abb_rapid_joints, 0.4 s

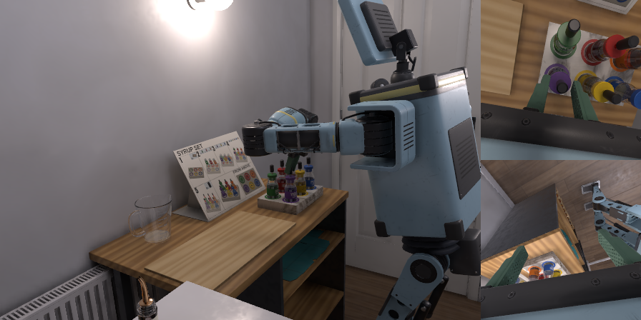R joints 145 93 -119 125 -72 93 129, 312 -394 1096, 2 25 -97, -100 8 0, 110. L joints 99 25 -88 115 68 -94 -84, 436 65 1028, 33 3 -95, 12 -99 1, 34. Torso joints 494. Base. Camera -428 1278 1470, 66 -71 -26, -74 -67 -5
T_ROB_R: MoveAbsJ [145.1,93.0,-118.7,125.1,-72.5,92.6,129.4], vmax, fine, tool0;
T_ROB_R: g_MoveTo 110.0;
T_ROB_L: MoveAbsJ [99.5,24.9,-87.8,115.1,68.0,-93.8,-83.7], vmax, fine, tool0;
T_ROB_L: g_MoveTo 33.5;
Set_torso [493.7];
Set_base [0.0,0.0,0.0];

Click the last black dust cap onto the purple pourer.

T_ROB_R: MoveAbsJ [145.1,92.9,-118.7,125.2,-72.5,92.5,129.6], vmax, fine, tool0;
T_ROB_L: MoveAbsJ [104.0,27.5,-83.1,116.8,74.6,-97.6,-85.5], vmax, fine, tool0;
T_ROB_L: g_MoveTo 59.5;
